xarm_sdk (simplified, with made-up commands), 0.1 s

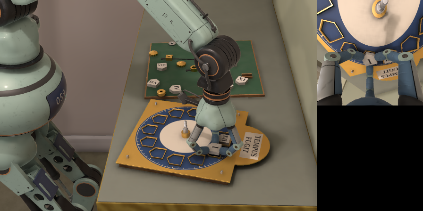R 548 -260 25, -1 1 -100, 85 52 0, 27, tips 0 -24 132, 18 9 132, -19 10 132. Base. Camera 597 -1147 781, -16 80 -57, 99 16 -5
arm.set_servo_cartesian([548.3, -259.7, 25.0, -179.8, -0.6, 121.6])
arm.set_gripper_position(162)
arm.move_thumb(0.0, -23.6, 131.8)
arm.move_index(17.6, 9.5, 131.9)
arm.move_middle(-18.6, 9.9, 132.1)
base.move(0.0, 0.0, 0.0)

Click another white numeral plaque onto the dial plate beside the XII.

arm.set_servo_cartesian([548.7, -260.1, 23.2, -179.8, -0.6, 121.8])
arm.set_gripper_position(74)
arm.move_thumb(0.0, -16.9, 128.6)
arm.move_index(9.5, 3.9, 126.9)
arm.move_middle(-9.4, 2.2, 125.1)
base.move(-0.1, 0.2, 0.0)
